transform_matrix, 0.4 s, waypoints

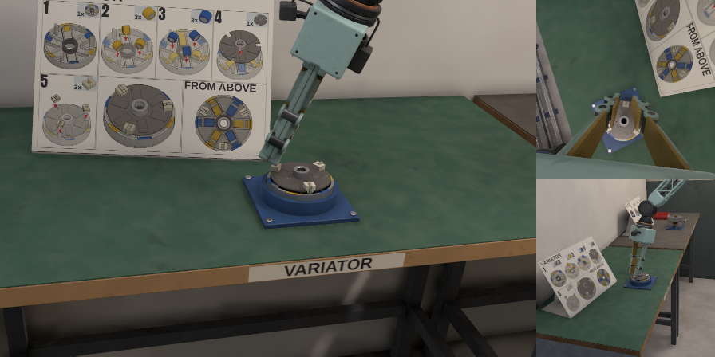R 877 322 96, 18 29 -94, 87 -50 1, 29. Camera -11 604 529, 84 -26 -47, -25 -96 7
matrix: 0.468 0.866 0.177 0.877 0.816 -0.500 0.290 0.322 0.340 0.009 -0.940 0.096; gripper: 0.029

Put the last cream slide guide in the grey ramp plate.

matrix: 0.461 0.850 0.257 0.805 0.846 -0.508 0.161 0.341 0.267 0.143 -0.953 0.131; gripper: 0.059
